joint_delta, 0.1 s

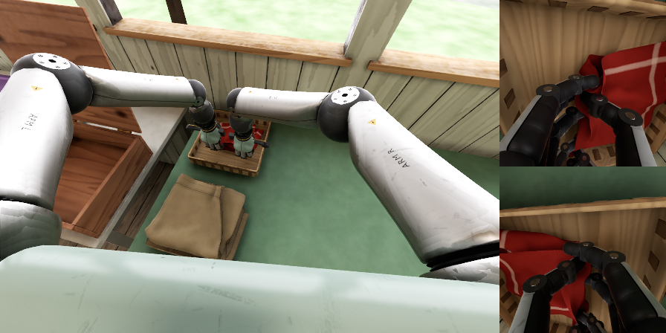R joints 83 -9 -114 54 -64 -4 -14, 616 59 42, 21 -4 -98, -96 17 -21, 0, tips 0 -6 142, 23 -13 140, 0 11 149, -23 -2 144. L joints 91 27 -122 79 -49 -2 -46, 643 187 47, 21 -5 -98, 96 -17 22, 0, tips 0 5 142, 23 10 140, 0 -10 149, -23 6 143. Torso joints 789. Base. Head 5 57. Camera 126 7 701, 53 4 -84, 8 -100 0

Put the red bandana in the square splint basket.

R500501500502500499502501t500519488i500500500m500479490r500492495 L500502500504500498501501t500482489i500500499m500523489r500508495 B500500500 E500499
